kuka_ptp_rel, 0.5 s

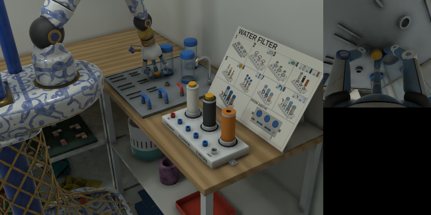R joints -15 42 -1 117 3 8 -1, 498 110 32, 20 4 -98, 96 20 21, 39, tips 0 -28 146, 24 14 146, -24 14 147. Torso joints 584. Base. Camera -135 -1278 782, 36 77 -52, 89 -45 -6

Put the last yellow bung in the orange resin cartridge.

GRIP(28.7)
SET_thumb({thumb_x 0.0, thumb_y 5.3, thumb_z -0.5})
SET_index({index_x -4.9, index_y -2.5, index_z 0.0})
SET_middle({middle_x 6.7, middle_y -4.0, middle_z -0.9})
